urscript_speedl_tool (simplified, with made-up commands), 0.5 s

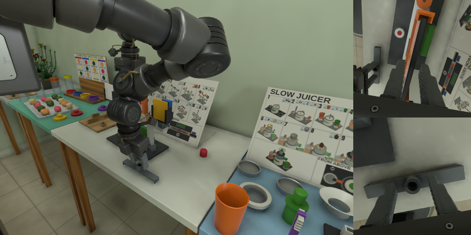R -120 405 516, 12 98 16, 81 0 -59, 47. L -169 192 699, 0 100 0, 64 0 76, 22. Base. Camera 448, 1 41 91, 100 -2 0

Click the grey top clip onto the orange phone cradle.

right: speedl(in_tool([-0.004, -0.001, 0.017, 0.00, 0.00, 0.00]), a=5)
right: rq_move(147)
left: speedl(in_tool([0.000, -0.001, -0.019, 0.00, 0.00, 0.00]), a=5)
left: rq_move(205)
set_base([0.000, 0.000, 0.000])
